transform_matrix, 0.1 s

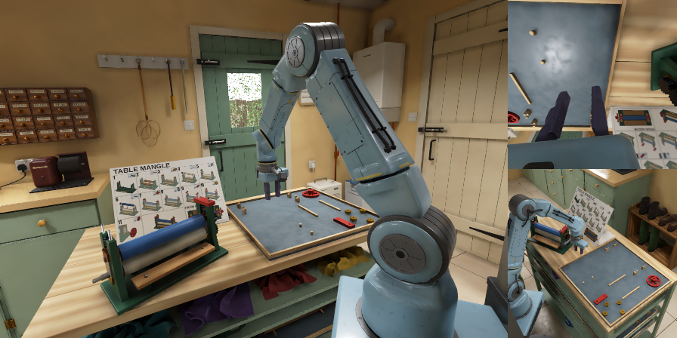R 428 -260 1025, 0 1 -100, 48 88 1, 34. Base. Camera 144 460 1291, 41 -89 -21, -91 -41 -6
matrix: -0.878 0.479 -0.004 0.428 0.479 0.878 0.008 -0.260 0.007 0.005 -1.000 1.025; gripper: 0.034
base: 0.000 0.000 0.000

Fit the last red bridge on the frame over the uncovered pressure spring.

matrix: -0.860 0.510 -0.006 0.389 0.510 0.860 0.003 -0.290 0.007 0.000 -1.000 1.010
